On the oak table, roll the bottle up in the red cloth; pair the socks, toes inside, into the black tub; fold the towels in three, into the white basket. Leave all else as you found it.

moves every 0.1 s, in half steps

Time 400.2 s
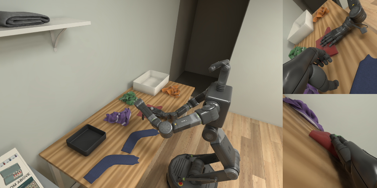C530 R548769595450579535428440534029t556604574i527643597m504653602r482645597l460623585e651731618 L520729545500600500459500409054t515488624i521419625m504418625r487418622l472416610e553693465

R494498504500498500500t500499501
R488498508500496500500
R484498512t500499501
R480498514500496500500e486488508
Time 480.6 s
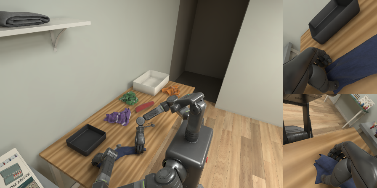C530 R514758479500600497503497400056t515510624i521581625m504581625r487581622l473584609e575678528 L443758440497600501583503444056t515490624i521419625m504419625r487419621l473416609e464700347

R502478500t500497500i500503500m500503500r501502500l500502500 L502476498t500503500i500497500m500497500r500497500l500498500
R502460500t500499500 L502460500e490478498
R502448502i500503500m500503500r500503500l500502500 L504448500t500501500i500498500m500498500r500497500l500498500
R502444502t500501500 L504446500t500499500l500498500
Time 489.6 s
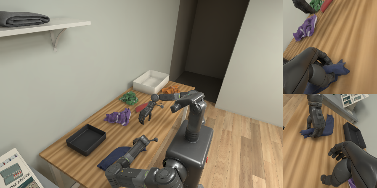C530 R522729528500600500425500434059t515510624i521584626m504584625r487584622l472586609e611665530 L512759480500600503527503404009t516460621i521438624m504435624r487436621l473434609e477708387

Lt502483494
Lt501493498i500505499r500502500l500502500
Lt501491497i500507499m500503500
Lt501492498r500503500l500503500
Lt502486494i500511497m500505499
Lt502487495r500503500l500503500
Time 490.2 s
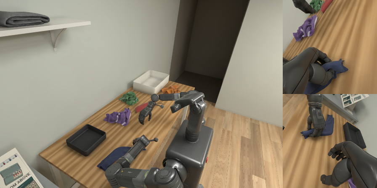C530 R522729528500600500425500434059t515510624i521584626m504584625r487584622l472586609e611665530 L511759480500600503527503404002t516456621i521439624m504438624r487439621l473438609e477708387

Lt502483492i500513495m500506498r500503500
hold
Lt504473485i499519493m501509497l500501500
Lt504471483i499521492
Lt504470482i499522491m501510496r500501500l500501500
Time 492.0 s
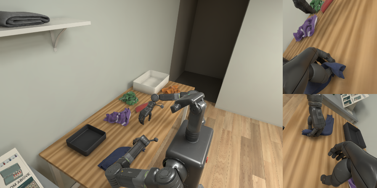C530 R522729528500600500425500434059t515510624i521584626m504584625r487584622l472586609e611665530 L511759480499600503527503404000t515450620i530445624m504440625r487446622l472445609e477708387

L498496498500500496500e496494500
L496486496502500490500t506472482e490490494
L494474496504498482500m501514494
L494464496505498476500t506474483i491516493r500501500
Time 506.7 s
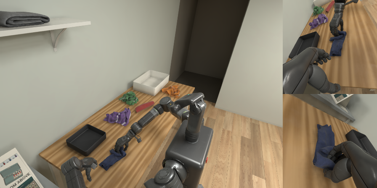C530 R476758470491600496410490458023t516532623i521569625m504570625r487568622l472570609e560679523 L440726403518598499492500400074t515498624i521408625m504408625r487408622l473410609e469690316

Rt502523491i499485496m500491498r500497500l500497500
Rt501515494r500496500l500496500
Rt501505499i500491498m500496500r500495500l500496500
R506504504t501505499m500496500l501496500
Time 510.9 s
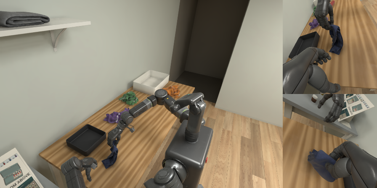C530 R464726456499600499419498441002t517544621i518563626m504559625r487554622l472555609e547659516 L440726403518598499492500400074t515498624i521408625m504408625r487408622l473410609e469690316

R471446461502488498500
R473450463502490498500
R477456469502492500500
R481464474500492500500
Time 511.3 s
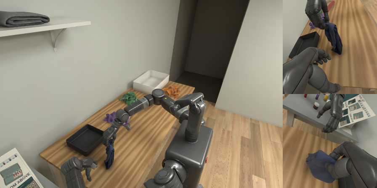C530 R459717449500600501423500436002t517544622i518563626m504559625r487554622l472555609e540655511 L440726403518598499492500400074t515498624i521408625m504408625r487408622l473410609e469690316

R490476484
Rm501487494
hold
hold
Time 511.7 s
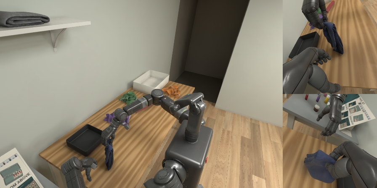C530 R458715448500600500425500434002t517544622i518563626m504559625r487554622l472555609e538655509 L440726403518598499492500400074t515498624i521408625m504408625r487408622l473410609e469690316

hold
hold
R502498504
R504498504
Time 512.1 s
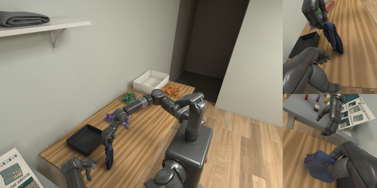C530 R458715448500600500425500434002t517544622i518563626m504559625r487554622l472555609e538655509 L440726403518598499492500400074t515498624i521408625m504408625r487408622l473410609e469690316

R504498504
hold
hold
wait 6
R500480508500504500500 L502490504
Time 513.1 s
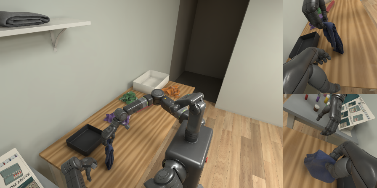C530 R458715448500600500424500434002t517544622i518563626m504559625r487554622l472555609e539655509 L440726403518598499492500400074t515498624i521408625m504408625r487408622l473410609e469690316

R496462516500510500500 L504484506
R493440526500516500500e512462502 L504476510
R491432530498518500500e514456502 L506472512
R489428534498520502500e514458502 L504468512
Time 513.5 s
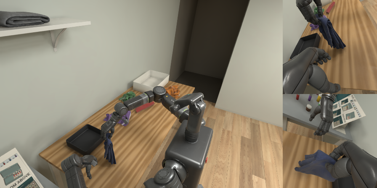C530 R456705453500600500418499442002t517544622i518563626m504559625r487554622l472555609e541649510 L441722405518598499492500400074t515498624i521408625m504408625r487408622l473410609e468689318

R489430536500522502500 L504468512
R489442540500524502500 L504472512
R487454542500524502500 L506478512
R487470548500524502500 L506480512
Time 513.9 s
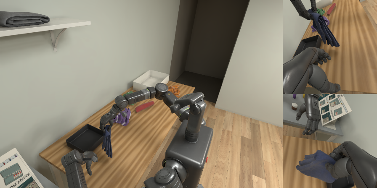C530 R453695461498600500410498456002t517544622i518563626m504559625r487554622l472555609e543643510 L441717407518598499492500400074t515498624i521408625m504408625r487408622l473410609e467687320

R487480552500524502500 L506484512
R485488560500528502500 L504486512
R485488566500530502500 L504486512
R484490574500532502500e510490504 L506486510
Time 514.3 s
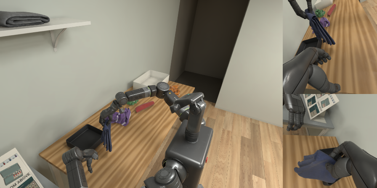C530 R450692472497600500404497473002t517544621i518563626m504559626r487554622l472555609e546641512 L441715409518598499492500400074t515498624i521408625m504408625r487408622l473410609e466687321

R484490580500534502500e510490504 L506486510
R482490584500534502500e508492502 L506488512
R482490590500534502500e504496502 L504488512
R482492594500536502500e500498500 L506490512
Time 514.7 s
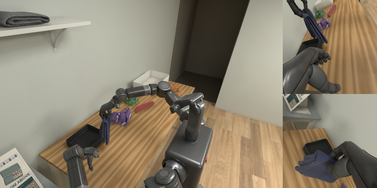C530 R446691489496600500400496495002t516544621i518563626m504559626r487554622l472555609e548640512 L442713411518598499492500400074t515498624i521408625m504408625r487408622l473410609e465687323

R482492594500536502500 L506488512
R482492592502536504500 L506490510
R482494592502534502500 L504490510
R484494590502534502500 L504490508
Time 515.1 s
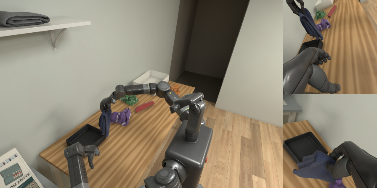C530 R442690507495600502402495518002t516544621i518563626m504559626r487554622l472555609e547640512 L443711413518598499492500400074t515498624i521408625m504408625r487408622l473410609e464686324

R484494588500532502500 L506492510
R484494584500532504500e484502486 L506492508
R486494578500530502500 L506492508
R488494572502528502500 L504492508
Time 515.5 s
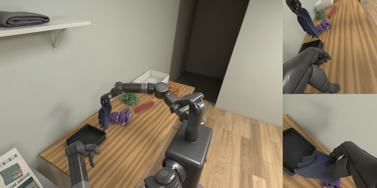C530 R439689523494600502408494538002t516544621i518563626m504559626r487554622l472555609e544641510 L443710415518598499492500400074t515498624i521408625m504408625r487408622l473410609e464686326

R489494564502524502500 L504492506
R491496558502522502500 L504492506
R493496546500518502500
R497496528500512502500 L504496504
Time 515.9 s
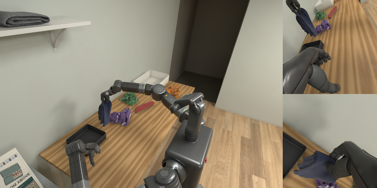C530 R436689533494600503414493550002t516544621i518563626m504560626r487554622l472555609e539644507 L443709416518598499492500400074t515498624i521408625m504408625r487408622l473410609e463686327

hold
hold
hold
hold
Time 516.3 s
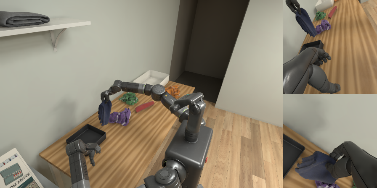C530 R436689534494600504414493551002t516544621i518563626m504560626r487554622l472555609e539644507 L444709416518598499492500400074t515498624i521408625m504408625r487408622l473410609e463686327

hold
L504498502
hold
hold
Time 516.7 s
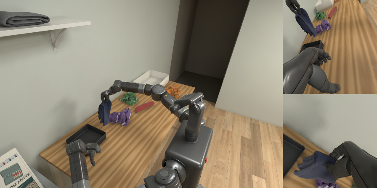C530 R436689534494600504414493551002t516544621i518563626m504560626r487554622l472555609e539644507 L444709416518598499492500400074t515498624i521408625m504408625r487408622l473410609e463686327

hold
hold
hold
hold
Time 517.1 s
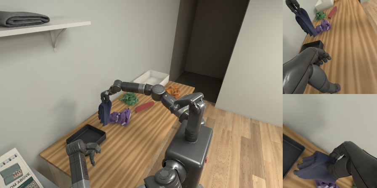C530 R436689534494600504414493551002t516544621i518563626m504560626r487554622l472555609e539644507 L444709416518598499492500400074t515498624i521408625m504408625r487408622l473410609e463686327

hold
hold
B502499506
B508499519
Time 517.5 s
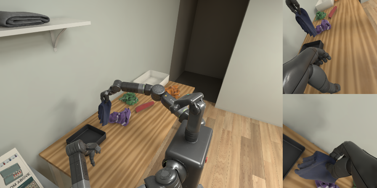C530 R435689533493600504414492550002t516544621i518563626m504560626r487554622l472555609e538644507 L444709415518598499493500400074t515498624i521408625m504408625r487408622l473410609e463686327

B515498538
B521497553
L496500500 B525497563
R498498502 B526497564
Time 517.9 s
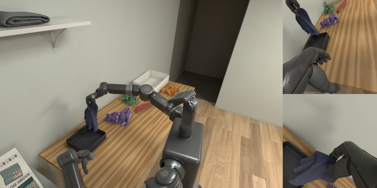C530 R408689515493600502407493535002t516544621i518563626m504560626r487554622l472555609e517645505 L435709400518598502509500400074t515498624i521408625m504408625r487408622l473410609e468686318

B523497558
B518497546
B511499528
hold
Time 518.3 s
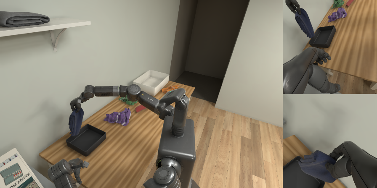C530 R389689499493600502403493524002t516544621i518563626m504559626r487554622l472555609e496644502 L430709388518598504521500402074t515498624i521408625m504408625r487408622l473410609e474686308

hold
R506498500500500500500
hold
hold
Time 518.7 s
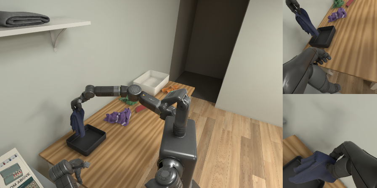C530 R390689499493600502403493525002t516544621i518563626m504559626r487554622l472555609e496644502 L431709388518598504520500402074t515498624i521408625m504408625r487408622l473410609e474686308

hold
hold
hold
R506494502
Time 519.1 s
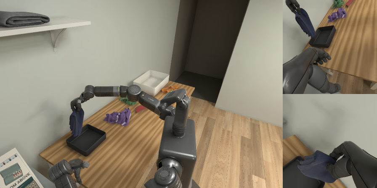C530 R390689499493600502403493525002t516544621i518563626m504559626r487554622l472555609e496645502 L430709389518598504520500402074t515498624i521408625m504408625r487408622l473410609e474686309

hold
hold
hold
hold
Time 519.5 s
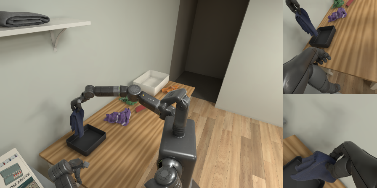C530 R390689500493600502403493525002t516544621i518563626m504559626r487554622l472555609e496644502 L430709389518598504520500402074t515498624i521408625m504408625r487408622l473410609e474686309

hold
R504510504
R502524508
R502540512500500498500
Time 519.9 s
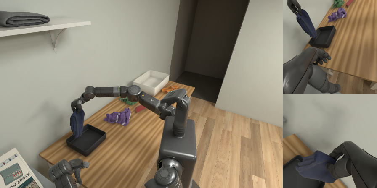C530 R390692500493600502403493525002t516544621i518563626m504559626r487554622l472555609e496646502 L430709388518598504520500402074t515498624i521408625m504408625r487408622l473410609e474686309

R502544512
R502552512498500496500
R502554514
R504554512498500496500
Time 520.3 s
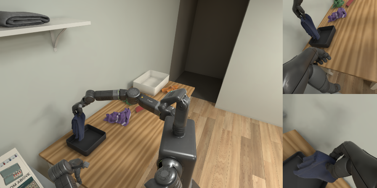C530 R390702503495600501403495525002t516544621i518563626m504559626r487554622l472555609e495651503 L430709389518598504520500402074t515498624i521408625m504408625r487408622l473410609e474686309

R506550512
R514548508500500498500
R524546501500500498500e506510518
R536546495500500496500e517500526 Le498500502
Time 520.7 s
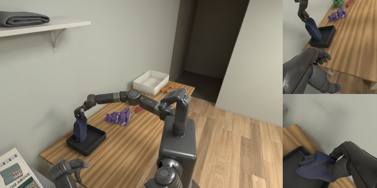C530 R393712504498600501403497524002t516544621i518563626m504559626r487554622l472555609e496655505 L430709389518598504520500402074t515498624i521408625m504408625r487408622l473410609e474686309

R544542491498500496500e519492530
R550548487498500496500e523496533
R548538487e525496533
R548540487500500498500e521498528
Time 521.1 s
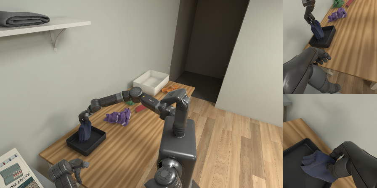C530 R401721501499600500403499525002t517544621i518563626m504559626r487554622l472555609e500654512 L430709389518598504520500402074t515498624i521408625m504408625r487408622l473410609e474686309

R546542489
R544542489
R544544491
R544542489
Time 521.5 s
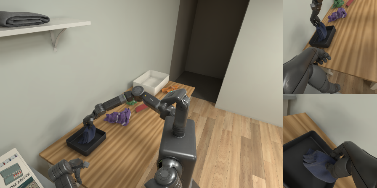C530 R409729499500600500403500524002t517544621i518563626m504559626r487554622l472555609e504654516 L430709389518598504520500402074t515498624i521408625m504408625r487408622l473410609e474686309

R544542491
R540538491
R538536491
R532528491e514524518
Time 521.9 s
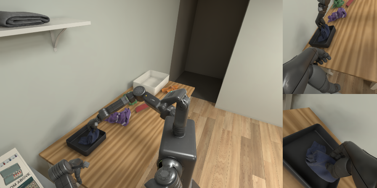C530 R417737497500600500403500524002t517544621i518563626m504559626r487554622l472555609e507656520 L430709389518598504520500402074t515498624i521408625m504408625r487408622l473410609e474686309

R526524495
R516514498
hold
hold
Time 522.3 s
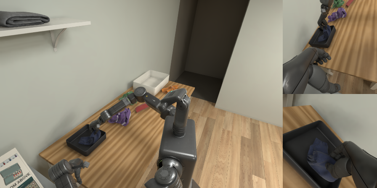C530 R419740497500600500403500524002t517544621i518563626m504559626r487554622l472555609e509659522 L430709389518598504520500402074t515498624i521408625m504408625r487408622l473410609e474686309

hold
hold
R502496498
hold
R502496496
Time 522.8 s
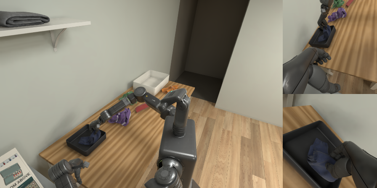C530 R419740497500600500403500524002t517544621i518563626m504559626r487554622l472555609e509659522 L430709389518598504520500402074t515498624i521408625m504408625r487408622l473410609e474686309

hold
hold
hold
R518498498
R532498495500498500500
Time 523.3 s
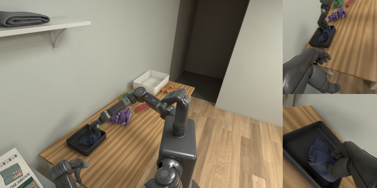C530 R420739496500600500403500524002t517544621i518563626m504559626r487554622l472555609e509659522 L430709389518598504520500402074t515498624i521408625m504408625r487408622l473410609e474686309

R540498493
R536498495500496500500
R516500496
R492504500500496500500
